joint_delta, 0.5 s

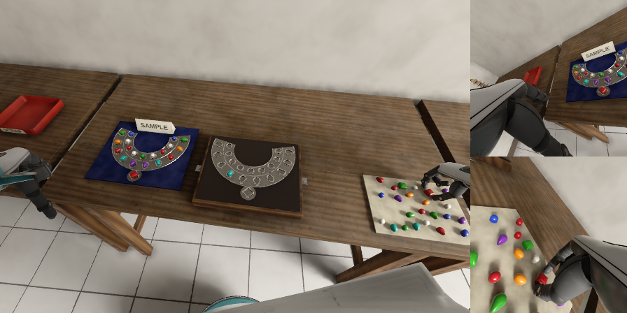R joints -15 42 41 77 71 -63 -49, 308 -626 21, 1 0 -100, 100 6 1, 13, tips 15 27 125, 15 67 126, 7 43 75. L joints 53 70 -57 138 38 -90 81, 412 302 199, 2 1 -100, -94 -34 -2, 96, tips 15 12 123, 21 -106 124, 4 -106 125. Torso joints 366. Base. Head -12 53. Camera 121 -15 594, 59 -13 -80, -21 -98 0

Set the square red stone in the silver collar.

R501500499498500501498487t500508500i501491500m500500500 L501499500499500499500500
